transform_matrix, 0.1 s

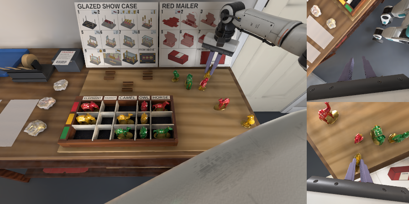R 518 -512 52, 0 0 -100, 86 51 0, 15. L 329 381 241, 0 0 -100, -88 -47 0, 32. Base. Head -25 53. Camera 137 -32 519, 55 -26 -80, -42 -91 0
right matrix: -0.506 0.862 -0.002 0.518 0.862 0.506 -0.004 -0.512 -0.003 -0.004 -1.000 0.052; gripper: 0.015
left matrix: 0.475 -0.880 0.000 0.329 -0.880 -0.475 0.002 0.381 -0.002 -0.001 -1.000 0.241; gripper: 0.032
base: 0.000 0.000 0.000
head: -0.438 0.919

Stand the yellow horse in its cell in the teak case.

right matrix: -0.507 0.862 0.000 0.518 0.862 0.507 -0.004 -0.512 -0.003 -0.002 -1.000 0.064; gripper: 0.000
head: -0.435 0.919
